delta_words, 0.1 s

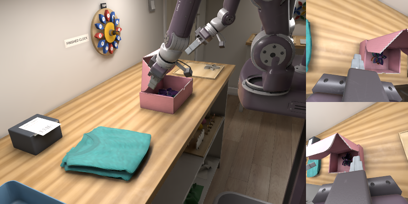R 159 300 1166, -73 68 3, 35 34 88, 0. L -13 346 870, -36 82 44, 48 -24 84, 0. Base. Camera 492, -1 43 90, 100 3 0

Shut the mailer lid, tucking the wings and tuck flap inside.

R left 22 down 3 away 31 tipnear 7 ccw 3 tipright 4 L left 31 up 20 away 4 tipaway 7 cw 2 tipright 6 open 1 B500500500
